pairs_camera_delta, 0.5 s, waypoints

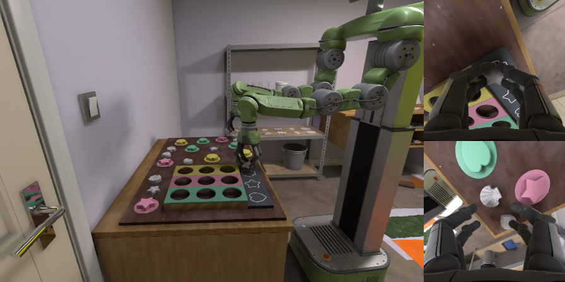R 160 -69 1335, 3 95 32, -86 -14 49, 56, tips 18 -37 146, 18 36 146, -18 36 146, -18 -36 146. L 154 92 916, 3 95 32, 86 14 -50, 5, tips 19 10 146, 18 -10 145, -18 -21 147, -18 21 147. Base. Camera 456, -3 -95 -33

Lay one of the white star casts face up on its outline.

R: position x=-6 y=-14 z=+48 rotation rx=-0.9 ry=-31.6 rz=-10.8 grip=-1 thumb thumb_x=+0 thumb_y=+0 thumb_z=+0 index index_x=+0 index_y=+0 index_z=+0 middle middle_x=+0 middle_y=+0 middle_z=+0 ring ring_x=+0 ring_y=+0 ring_z=+0 | L: position x=+5 y=+24 z=-69 rotation rx=+0.4 ry=+26.0 rz=+8.9 grip=-5 thumb thumb_x=+0 thumb_y=-5 thumb_z=-2 index index_x=+0 index_y=+7 index_z=-3 middle middle_x=+0 middle_y=+19 middle_z=-7 ring ring_x=+0 ring_y=-16 ring_z=-5
